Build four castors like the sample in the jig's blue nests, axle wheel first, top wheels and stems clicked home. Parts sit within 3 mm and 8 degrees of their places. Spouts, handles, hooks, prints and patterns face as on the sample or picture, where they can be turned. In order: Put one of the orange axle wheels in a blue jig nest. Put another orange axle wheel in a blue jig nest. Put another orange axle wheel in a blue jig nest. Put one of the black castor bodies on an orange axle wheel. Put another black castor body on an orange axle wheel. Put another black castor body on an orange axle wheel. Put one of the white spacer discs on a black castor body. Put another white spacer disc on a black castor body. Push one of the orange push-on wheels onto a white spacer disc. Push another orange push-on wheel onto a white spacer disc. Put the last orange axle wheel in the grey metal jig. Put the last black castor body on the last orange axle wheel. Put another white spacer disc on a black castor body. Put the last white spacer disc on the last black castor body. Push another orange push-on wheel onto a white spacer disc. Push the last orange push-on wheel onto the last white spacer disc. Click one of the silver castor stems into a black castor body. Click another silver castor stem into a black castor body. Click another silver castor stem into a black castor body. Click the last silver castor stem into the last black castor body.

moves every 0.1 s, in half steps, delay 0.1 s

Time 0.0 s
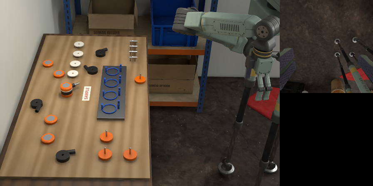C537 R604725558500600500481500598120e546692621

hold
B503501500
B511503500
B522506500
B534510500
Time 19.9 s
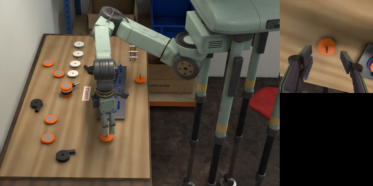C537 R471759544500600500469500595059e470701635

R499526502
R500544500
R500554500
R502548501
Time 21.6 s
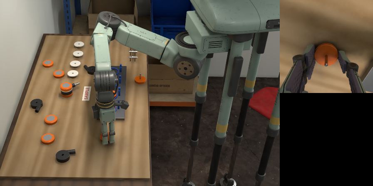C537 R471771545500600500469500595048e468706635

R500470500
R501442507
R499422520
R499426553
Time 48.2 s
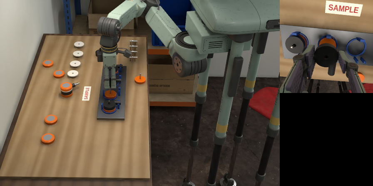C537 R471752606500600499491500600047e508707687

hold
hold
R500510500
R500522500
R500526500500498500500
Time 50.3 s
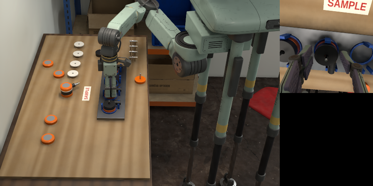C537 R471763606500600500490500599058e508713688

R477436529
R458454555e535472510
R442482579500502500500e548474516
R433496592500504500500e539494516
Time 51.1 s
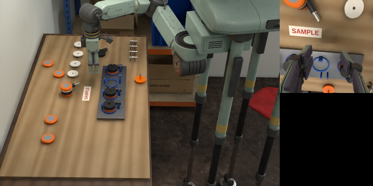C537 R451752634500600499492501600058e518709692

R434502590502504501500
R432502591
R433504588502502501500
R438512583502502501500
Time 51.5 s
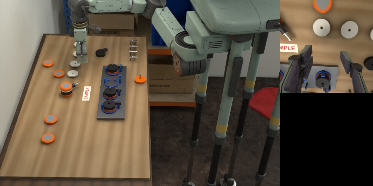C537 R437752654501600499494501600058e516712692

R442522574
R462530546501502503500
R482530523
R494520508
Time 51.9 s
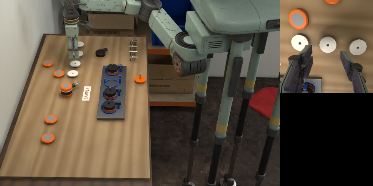C537 R427757667501600499496501600058e512714691

hold
hold
hold
R501512498
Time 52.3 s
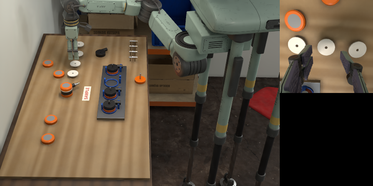C537 R427758667500600499496501600058e512716691

R503526499
R503542499
R501552498
R501544498
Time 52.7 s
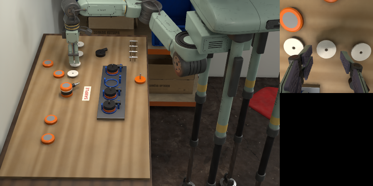C537 R427765667500600499496501600058e513718692

R500530500
R500512500
hold
hold
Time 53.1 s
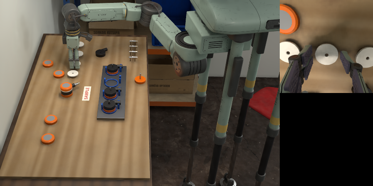C537 R427770667500600499496500600058e513722693

R500500500500500500486
hold
hold
hold
hold
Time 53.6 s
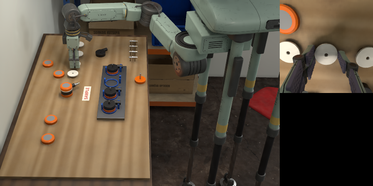C537 R427770667500600499496500600048e513722693

hold
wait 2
R500484500
R501466498
R506438492
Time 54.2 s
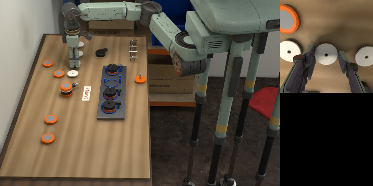C537 R427768667500600500496500600047e513721693

R514422480
R532432456
R550454433501498498500
R561478419
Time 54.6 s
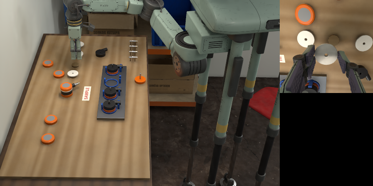C537 R432754660499600500496500600047e514714692

R564494413
R566500410498498499500
R565500411
R568502409e504484497
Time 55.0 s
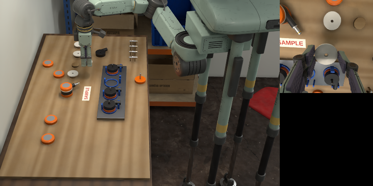C537 R446752641499600500494499600047e518711693

R565502411
R566502410498498499500
R567500408
R565500411499498497500
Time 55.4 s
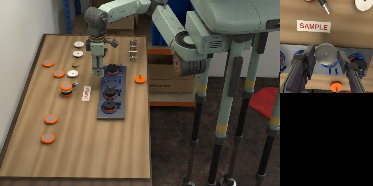C537 R460752622499600501493499600047e517707691

R559500420
R542502440
R527502462
R513500482
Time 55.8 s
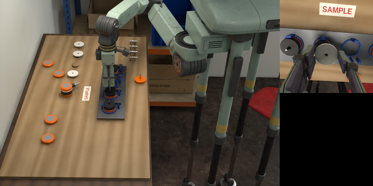C537 R470752608500600501493499600047e512703687

hold
R500500500
hold
R500502500
R500510500e504498502
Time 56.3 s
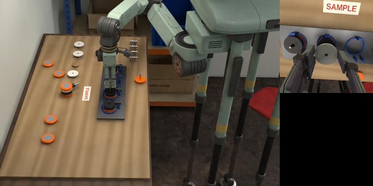C537 R471752606500600500493500600047e511703687

R500518500
R500522500
R500522500
R500524500
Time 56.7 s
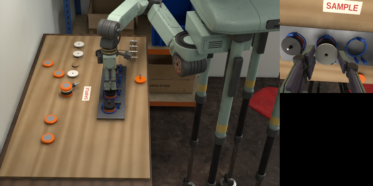C537 R472755606500600500493500600047e511704687

R500524500
R500522500
R500516500
R500508500
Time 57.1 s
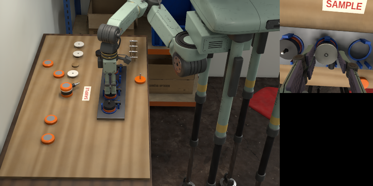C537 R471761606500600500493500600047e510706688

hold
hold
R500500500500500500510
hold
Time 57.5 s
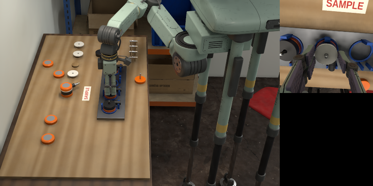C537 R471762606500600500493500600047e510706688

hold
hold
R500498500
R500488500
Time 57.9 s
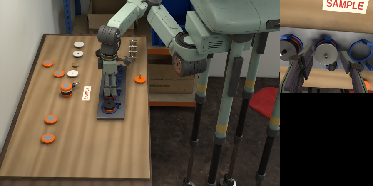C537 R472762606500600500493500600057e510706688

R496474503
R483460516
R465452532
R443468550500498500500
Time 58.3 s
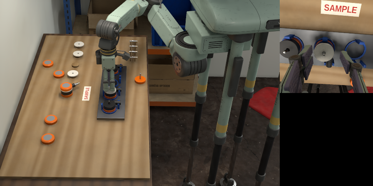C537 R469755609500600500493500600057e511705688

R429490564
R424500570e505514507
R421500571e501508503
R422500569501498503500
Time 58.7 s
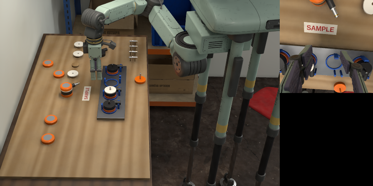C537 R454752622501600499492501600057e513707689

R420502570
R422502569502498501500
R423504567502498501500
R427514565
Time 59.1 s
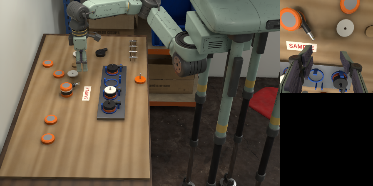C537 R438752637501600499490501600057e510710689

R437524556501498503500
R458530535
R482528514
R495516502
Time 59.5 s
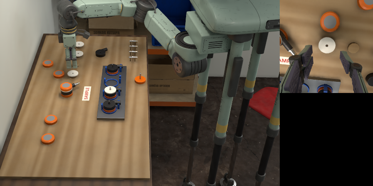C537 R427757647500600499489501599057e506713687

hold
hold
hold
R500512500
R502526501
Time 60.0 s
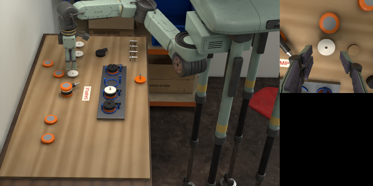C537 R426758647500600500489500599057e506714687

R503542499
R503552499
R500544500
R502528501
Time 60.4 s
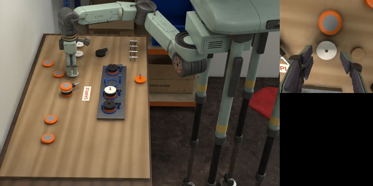C537 R427766647500600500489500599057e506718688

R500512500
R500504500
hold
R500500500500500500487
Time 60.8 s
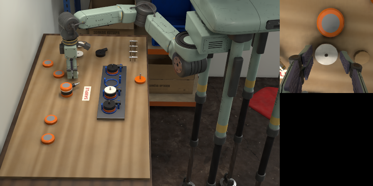C537 R427770647500600500489500599057e507720689

hold
hold
hold
hold
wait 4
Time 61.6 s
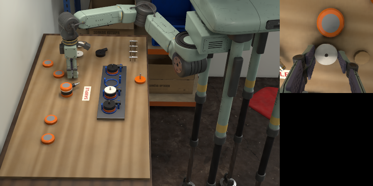C537 R427770647500600500489500599048e507720689

hold
R500484500
R501464498
R507436490
